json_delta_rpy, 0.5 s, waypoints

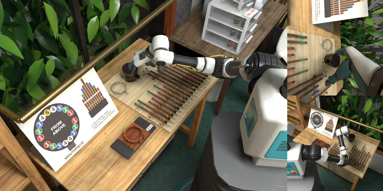R 461 -492 161, -7 -44 -90, 97 19 -17, 96, tips 15 -12 123, 23 106 124, 6 106 125, -10 40 66, -21 39 60. Base. Camera 365 522 1136, 6 -65 -76, -100 -9 0

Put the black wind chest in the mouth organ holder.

{"arm": {"position": {"x": 70.1, "y": -19.7, "z": -16.0}, "rotation": {"roll": -8.3, "pitch": -11.0, "yaw": 3.0}, "thumb": {"thumb_x": -0.1, "thumb_y": 0.3, "thumb_z": 0.1}, "index": {"index_x": -0.6, "index_y": 0.1, "index_z": 0.0}, "middle": {"middle_x": -0.7, "middle_y": 0.0, "middle_z": 0.0}, "ring": {"ring_x": -0.1, "ring_y": 0.3, "ring_z": -0.2}, "little": {"little_x": -0.3, "little_y": 0.2, "little_z": 0.6}}}
